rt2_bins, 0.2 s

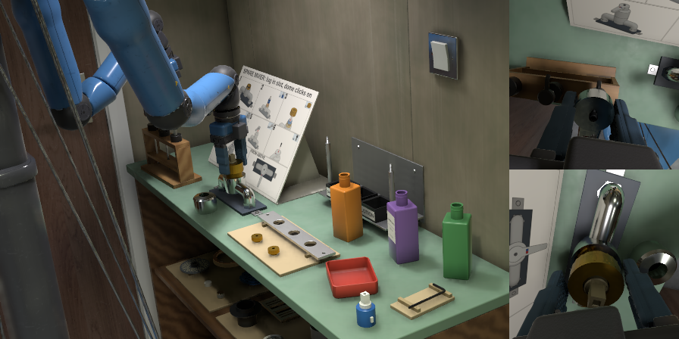R 469 98 99, 0 0 -100, -94 -34 0, 60. L 444 332 237, 23 8 -97, -8 -99 -10, 38. Base. Camera -453 -1584 801, 47 81 -35, 84 -54 -10

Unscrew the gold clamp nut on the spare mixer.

0 128 128 128 128 128 42 91 128 128 128 128 128 128 179 128 128 128
